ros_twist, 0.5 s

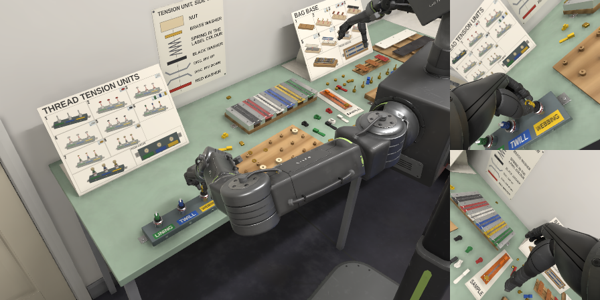R 442 -358 291, 0 0 -100, 100 0 0, 81, tips 13 -10 103, 18 89 104, 3 90 105, -11 90 102, -24 88 86. L 487 347 77, 0 -2 -100, -99 13 0, 4, tips 12 -31 105, 20 -49 106, 5 -47 105, -8 -35 50, -18 -34 45. Base. Camera -157 873 933, 54 -53 -65, -72 -69 -4

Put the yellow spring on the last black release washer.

right_twist: {linear: {x: 0.000, y: 0.000, z: 0.000}, angular: {x: 0.00, y: 0.00, z: 0.00}}
right_gripper: {position: 0.081}
right_thumb: {thumb_x: 0.000, thumb_y: 0.000, thumb_z: 0.000}
right_index: {index_x: 0.000, index_y: 0.000, index_z: 0.000}
right_middle: {middle_x: 0.000, middle_y: 0.000, middle_z: 0.000}
right_ring: {ring_x: 0.000, ring_y: 0.000, ring_z: 0.000}
right_little: {little_x: 0.000, little_y: 0.000, little_z: 0.000}
left_twist: {linear: {x: 0.000, y: -0.001, z: -0.013}, angular: {x: 0.00, y: 0.00, z: 0.00}}
left_gripper: {position: 0.000}
left_thumb: {thumb_x: 0.000, thumb_y: 0.000, thumb_z: 0.000}
left_index: {index_x: 0.000, index_y: 0.000, index_z: 0.000}
left_middle: {middle_x: 0.000, middle_y: 0.000, middle_z: 0.000}
left_ring: {ring_x: 0.000, ring_y: 0.000, ring_z: 0.000}
left_little: {little_x: 0.000, little_y: 0.000, little_z: 0.000}
cmd_vel: {linear: {x: 0.000, y: 0.000}, angular: {z: 0.000}}
